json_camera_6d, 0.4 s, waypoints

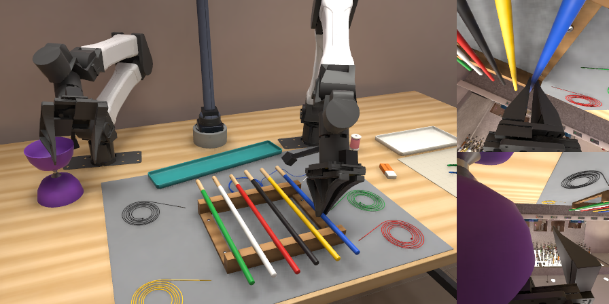R -313 13 767, 35 76 -55, 86 -2 51, 73. L 185 119 753, -2 99 -15, 91 8 41, 9. Camera 497, 1 -88 -47
{"right": {"position": [-0.313, 0.013, 0.767], "rotation": [-0.374, 0.650, 0.662, 0.861, -0.023, 0.509], "gripper": 0.073}, "left": {"position": [0.185, 0.119, 0.753], "rotation": [-0.416, 0.124, 0.901, 0.909, 0.081, 0.409], "gripper": 0.009}}

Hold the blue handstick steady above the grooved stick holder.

{"right": {"position": [-0.285, -0.009, 0.768], "rotation": [-0.424, 0.658, 0.622, 0.792, -0.064, 0.607], "gripper": 0.068}, "left": {"position": [0.186, 0.105, 0.752], "rotation": [-0.409, 0.095, 0.908, 0.912, 0.063, 0.404], "gripper": 0.000}}
